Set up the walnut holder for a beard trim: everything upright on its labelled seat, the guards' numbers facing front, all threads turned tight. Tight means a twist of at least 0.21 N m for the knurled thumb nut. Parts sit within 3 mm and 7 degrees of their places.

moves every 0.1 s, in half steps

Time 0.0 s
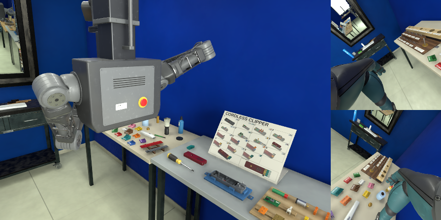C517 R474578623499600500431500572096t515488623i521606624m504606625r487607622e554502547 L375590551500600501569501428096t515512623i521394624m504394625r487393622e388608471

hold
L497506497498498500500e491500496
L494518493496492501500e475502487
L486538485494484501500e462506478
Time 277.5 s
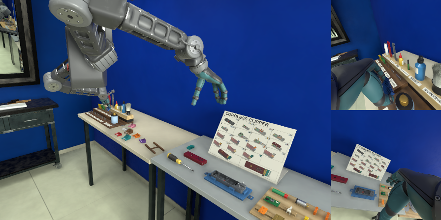C517 R541547441500600501592500540096t515488623i521606624m504606625r487607622e442472392 L380624671525591532555514417027t515482624i515423625m506456563r489458556e319558573

hold
hold
hold
hold
hold
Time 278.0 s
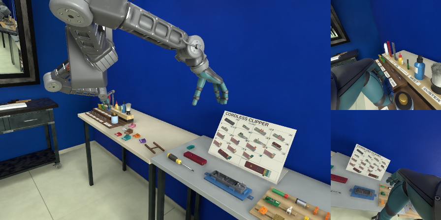C517 R542546440500600501592500540096t515488623i521606624m504606625r487607622e443472392 L381624670525591532555513417027t515482624i515423625m506456563r489458556e320558573

L493504506503500495500
L484510512508498490500
L470518521513498485500
L462524531520496479500
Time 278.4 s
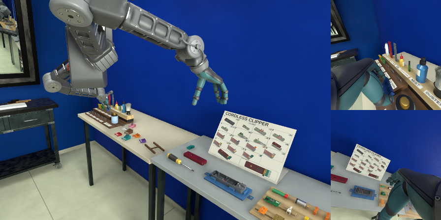C517 R542546440500600501592500540096t515488623i521606624m504606625r487607622e443472392 L378626673531588536556514419027t515482624i515423625m506456563r489458556e320558570

L454530539523496474500
L452532540524496472500e537534465
L450532540524496470500
L450532542524496470500
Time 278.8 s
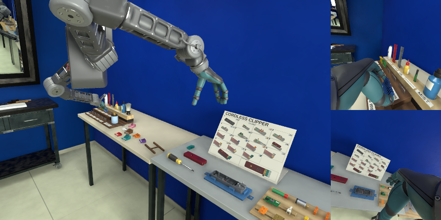C517 R542546440500600501592500540096t515488623i521606624m504606625r487607622e443472392 L368632682545574550561515422027t515482624i515423625m506456563r489458556e327565563

L450532542526496471500e595574476
L452532542524496472500
L452538540522496472500e631582515
L454538539522496472500e615566544
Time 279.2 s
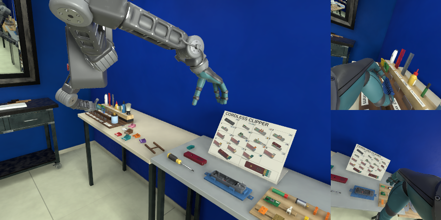C517 R542547440500600501592500540096t515488623i521606624m504606625r487607622e443472392 L358639691557554562566514426027t515482624i515423625m506456563r489458556e349581562

L460536534521496477500e577542560
L467534528516496482500e543522562
L481528517510496490500
L492520508505498495500
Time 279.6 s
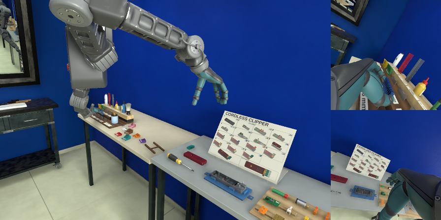C517 R542547441500600501592500540096t515488623i521606624m504606625r487607622e443472392 L352645697562538568569514429027t515482624i515423625m506456563r489458556e360587573

hold
L498504502
hold
hold
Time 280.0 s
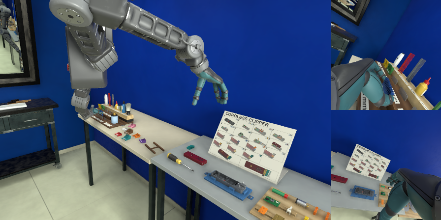C517 R542547440500600501592500540096t515488623i521606624m504606625r487607622e443472392 L352647697563537569570514430027t515482624i515423625m506456563r489458556e361587575

L500500498
L500504498497498503500
L500508498497498505500
L500510498497498505500
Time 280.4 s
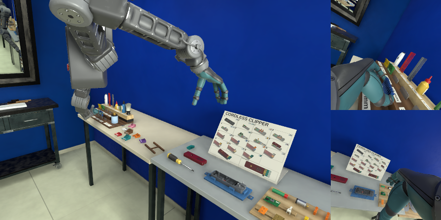C517 R542547440500600501592500540096t515488623i521606624m504606625r487607622e443472392 L352648697561539569570514430027t515482624i515423625m506456563r489458556e361587575

L500512498497498505500
L500512498
L502508502
L505504505
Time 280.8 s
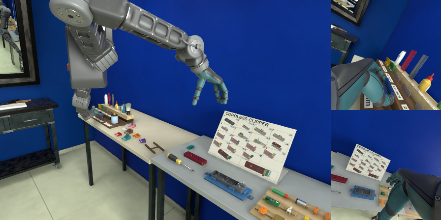C517 R542546440500600501592500540096t515488623i521606624m504606625r487607622e443472392 L352650697560541569570514430027t515482624i515424625m506456563r489458556e362587575

L504502507t498491499m500499499r500499500
L498502509
L494504508500500498500
L495506503495500495500t502490498
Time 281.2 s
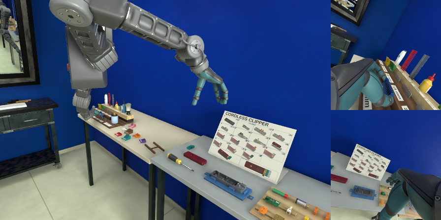C517 R542547440500600501592500540096t515488623i521606624m504606625r487607622e443472392 L352651698560541569570513430028t513482624i515424625m506455562r489457556e362588577

L494508501492500492500
L493508504490502490500
L495510503490502490500
L494510501490502492500
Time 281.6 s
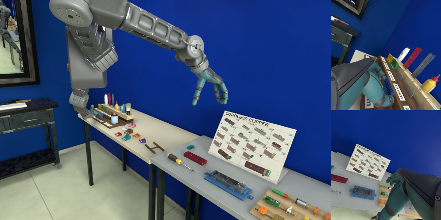C517 R542547440500600501592500540096t515488623i521606624m504606625r487607622e443472392 L351652699564541565570503429028t514482624i515424625m506455562r489457556e357586578

L496512499492502494500
L498512498
L500512500
L500512500
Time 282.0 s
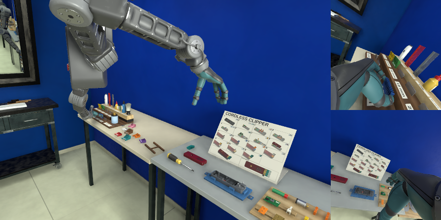C517 R542546440500600501592500540096t515488623i521606624m504606625r487607622e443472392 L351655699565541563570500428028t515482624i515424625m506455562r489457556e355585580

L498510500
L500508498
L502498498
L502498498
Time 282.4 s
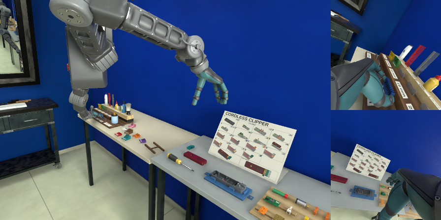C517 R542547441500600501592500540096t515488623i521606624m504606625r487607622e443472392 L350655699565541563570500428028t515483624i515424625m506455562r489457556e356585581

hold
hold
hold
hold
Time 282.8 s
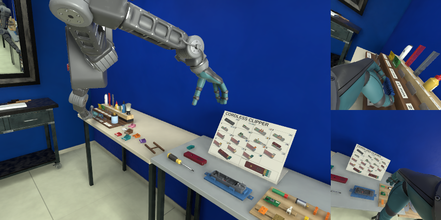C517 R542547440500600501592500540096t515488623i521606624m504606625r487607622e443472392 L351655699565541563570500428028t515483624i515424625m506455562r489457556e356585580

Lt500494499i501505499
Lt500499500i500501500
Lt500502500i500498500
Lt500504500i500497500
Lt500506500i500494500m500501502r500501501
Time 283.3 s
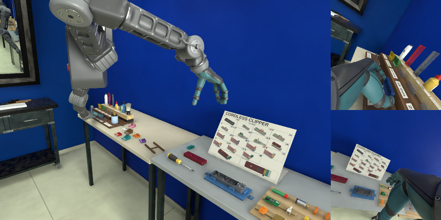C517 R542547440500600501592500540096t515488623i521606624m504606625r487607622e443472392 L351655699565542563570500428033t515486624i516421625m506455562r489457556e356585580

Lm500501505r500501505
Lm500500506r501503506
Lt500501500m500500506r501502507
Lm500500506
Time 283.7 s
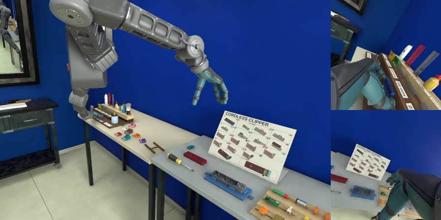C517 R542547440500600501592500540096t515488623i521606624m504606625r487607622e443472392 L351655699565542563570500428038t515490624i516417626m506456570r490460564e356585580

L500498500m500501505r500500503
L498496498i499500500
L495494495
L491488488
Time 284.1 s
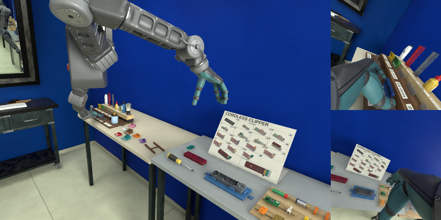C517 R542547440500600501592500540096t515488623i521606624m504606625r487607622e443472392 L350654698565542563570500428038t515490624i515417626m506456574r490460566e355585580

L487478480
L492466475497500503500
L513454475490500510500
L539444475485500516500
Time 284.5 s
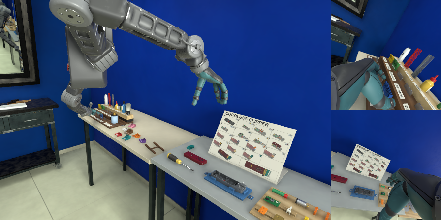C517 R542547440500600501592500540096t515488623i521606624m504606625r487607622e443472392 L350646693563548562570500428038t515490624i515417626m506456574r490460566e348582570

L566440475482500519500
L584440473478500521500
L592440471477500524500
L593444468475500524500
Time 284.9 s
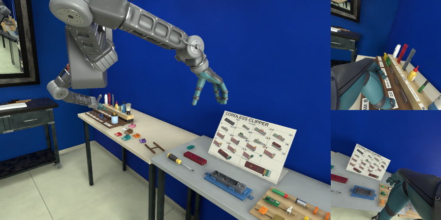C517 R542547441500600501592500540096t515488623i521606624m504606625r487607622e443472392 L367634687553566554571501429038t515490624i515417626m506456574r490460566e330569566

L596452470473500525500e446454553
L596458472473502525500e470474564
L596468472473502527500e495498569
L596476472473502527500e516518570
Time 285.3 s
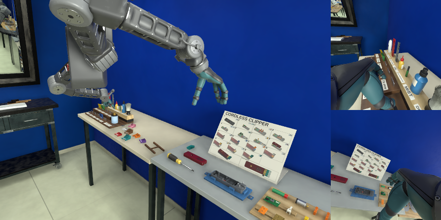C517 R542547440500600501592500540096t515488623i521606624m504606625r487607622e443472392 L386627679540583539571500429038t515490624i515417626m506456574r490460566e323563577

L597482476475500524500e534532570
L584484481478500521500e544534566
L562490486483500516500
L537494492488500511500
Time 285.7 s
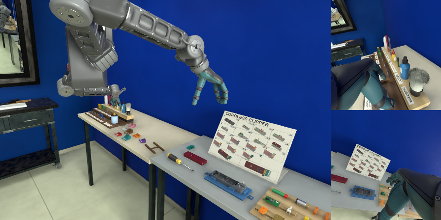C517 R542546440500600501592500540096t515488623i521606624m504606625r487607622e443472392 L400625675528592528571500429038t515490624i515417626m506456574r490460566e331569589

L516498498
hold
hold
hold
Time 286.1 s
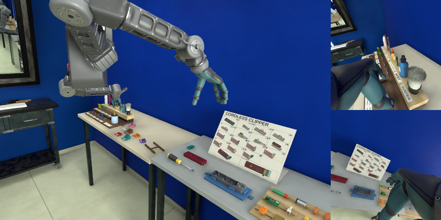C517 R542547440500600501592500540096t515488623i521606624m504606625r487607622e443472392 L402625674526593526571500429038t515490624i515417626m506456574r490460566e333570591

B500500503
B500500516
L500500500 B500500534
B500500549
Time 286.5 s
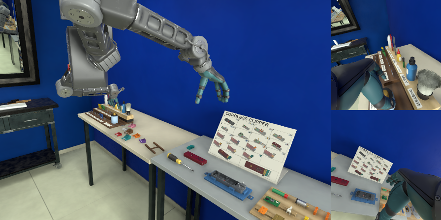C517 R546546450500600501589500546096t515488623i521606624m504606625r487607622e448472394 L392625674525593528575500434038t515490624i515417626m506456574r490460566e330570588

B500500554
B500500547
B500500531
hold
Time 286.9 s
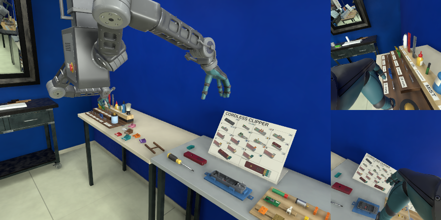C517 R553547467499600500583500556096t515488623i521606624m504606625r487607622e464472401 L374625672522593530582499443038t515490624i515417626m506456574r490460566e321570578

hold
hold
hold
hold
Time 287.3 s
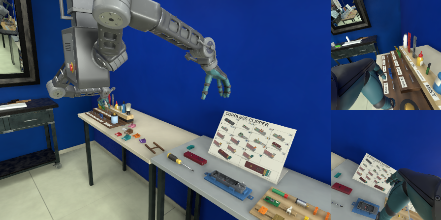C517 R553547466500600501583500556096t515488623i521606624m504606625r487607622e464472401 L374625672522593530582500443038t515490624i515417626m506456574r490460566e321570578

L514500499497500503500
L534502496489500507500
L562504494482500512500
L584506491475500518500
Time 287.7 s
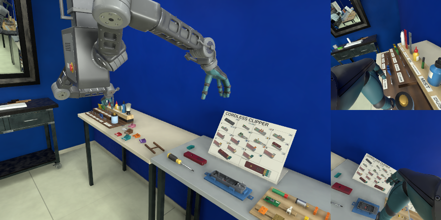C517 R553547467500600501583500556096t515488623i521606624m504606625r487607622e464472401 L383626671516596522582500443038t515490624i515417626m506456574r490460566e326574583

L600508489470500521500e589540582
L606510488468500524500e604534585
L606514488467500524500
L606522488466500522500
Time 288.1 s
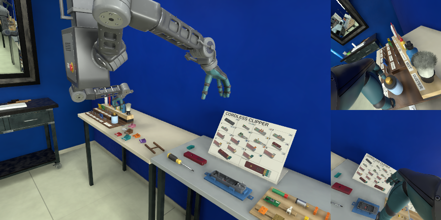C517 R553547467500600501583500556096t515488623i521606624m504606625r487607622e464472401 L404629667499600499582500443038t515490624i515417626m506456574r490460566e346581599

L605532491468500522500
L599540492470500519500e649520513
L592556489473500518500e650514492
L585572485475500516500
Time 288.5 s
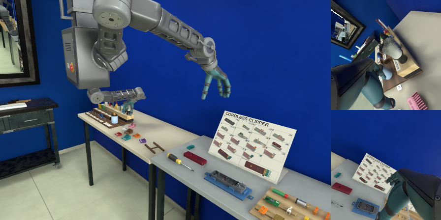C517 R553546466500600500583500556096t515488623i521606624m504606625r487607622e464472401 L424639664485596478582500443038t515490624i515417626m506456574r490460566e376585604

L566578491480500513500
L549576497486500509500
L528560496491500506500e553478519
L514538497
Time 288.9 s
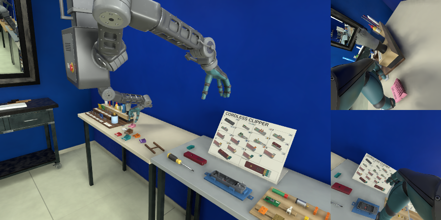C517 R553546466500600501583500556096t515488623i521606624m504606625r487607622e464472401 L433652662478593469582500443038t515490624i515417626m506456574r490460566e395580607

L500518502
hold
hold
hold
L498510500500502500500
